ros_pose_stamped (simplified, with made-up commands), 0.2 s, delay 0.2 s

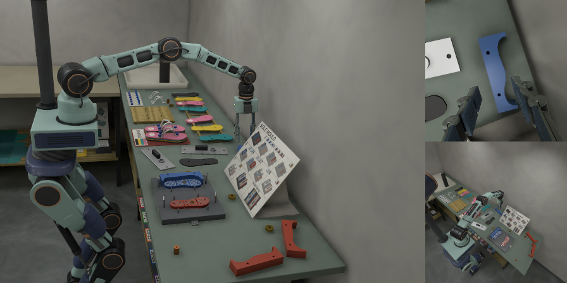R 729 73 842, 8 -2 -100, 99 -12 8, 50. Base. Camera 96 -1467 1559, 27 87 -41, 96 -27 8
pose: {position: {x: 0.7292, y: 0.0727, z: 0.8422}, orientation: {x: 0.748, y: 0.663, z: 0.021, w: 0.034}}
gripper: {position: 0.0496}
base: {forward: 0.0000, left: 0.0000, turn_left: 0.000}

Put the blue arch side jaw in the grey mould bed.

pose: {position: {x: 0.7333, y: 0.0738, z: 0.8397}, orientation: {x: 0.754, y: 0.655, z: 0.025, w: 0.036}}
base: {forward: 0.0000, left: 0.0002, turn_left: 0.000}
